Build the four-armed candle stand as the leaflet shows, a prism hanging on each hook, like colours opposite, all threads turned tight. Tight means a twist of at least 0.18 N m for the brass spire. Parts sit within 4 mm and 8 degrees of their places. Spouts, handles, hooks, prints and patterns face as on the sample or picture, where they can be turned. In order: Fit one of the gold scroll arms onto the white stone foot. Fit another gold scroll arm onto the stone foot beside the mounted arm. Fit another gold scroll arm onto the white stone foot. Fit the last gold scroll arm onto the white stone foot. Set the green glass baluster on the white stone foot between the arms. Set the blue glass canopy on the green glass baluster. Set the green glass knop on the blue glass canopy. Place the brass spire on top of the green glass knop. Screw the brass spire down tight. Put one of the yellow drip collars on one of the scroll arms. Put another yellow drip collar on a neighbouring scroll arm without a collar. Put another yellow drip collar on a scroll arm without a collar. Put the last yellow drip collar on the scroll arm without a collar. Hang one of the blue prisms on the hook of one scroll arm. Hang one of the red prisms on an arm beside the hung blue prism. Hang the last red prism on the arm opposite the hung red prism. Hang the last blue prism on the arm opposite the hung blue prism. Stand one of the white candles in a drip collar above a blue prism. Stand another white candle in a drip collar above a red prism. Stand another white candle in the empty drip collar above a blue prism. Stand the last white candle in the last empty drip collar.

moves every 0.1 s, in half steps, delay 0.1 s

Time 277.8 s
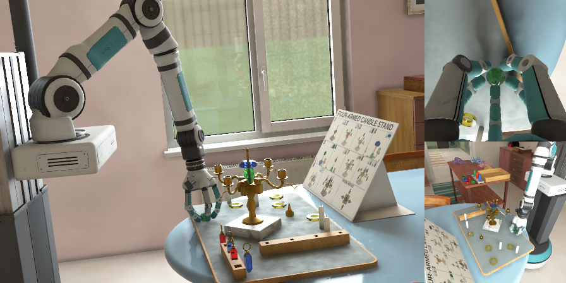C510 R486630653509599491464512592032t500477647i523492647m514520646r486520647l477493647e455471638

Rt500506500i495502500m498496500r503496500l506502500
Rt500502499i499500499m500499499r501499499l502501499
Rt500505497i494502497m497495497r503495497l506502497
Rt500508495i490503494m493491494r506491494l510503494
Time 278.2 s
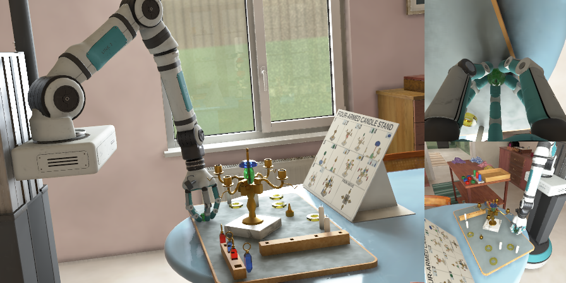C510 R486630653509599491464512592027t500481648i521493647m514519647r487518647l481494648e455471638

Ri490503495
R498496500
R489484508500502498500m495492496
R478468516500504498500r505492496
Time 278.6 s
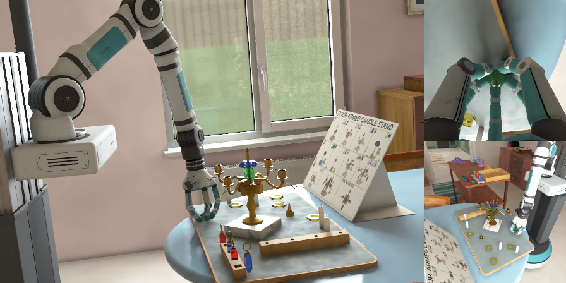C510 R486629654509599491464512593025t500482647i520494646m513518646r488517646l482494647e454470638

R474446516502506500500
R475426508502508500500
R483408495500510500500
R492396485500510502500
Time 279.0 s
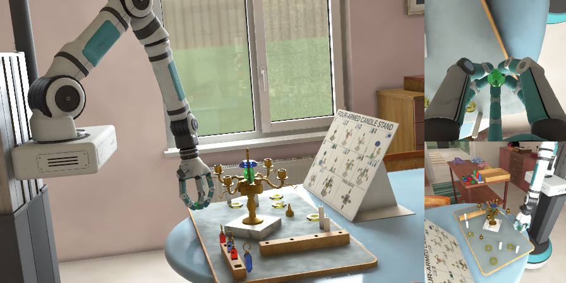C510 R481616656510599491469512594025t500482647i520494646m513518646r488517646l482494647e444458633

R506394477500510502500
R520396472500510500500
R537402468498508500500
R551410463498508502500
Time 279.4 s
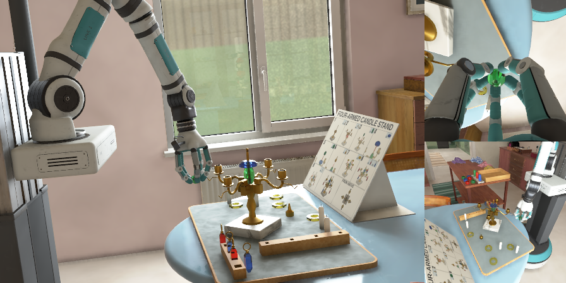C510 R484593652509599491476511597025t500482647i520494646m513518646r488517646l482494647e433446619

R562422458500510500500
R567430451500510500500
R570436444498512500500
R574442441498514500500i492504496l508503496
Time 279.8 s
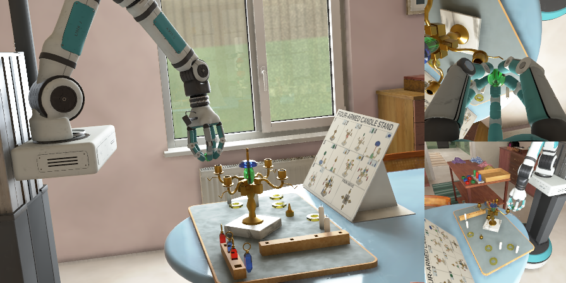C510 R498577642507599490483511598025t500482647i520494646m513518646r488517646l482494647e431443610

R574450441500516498500
R574456441500518498500
R566466445498518500500
R555482453498516500500
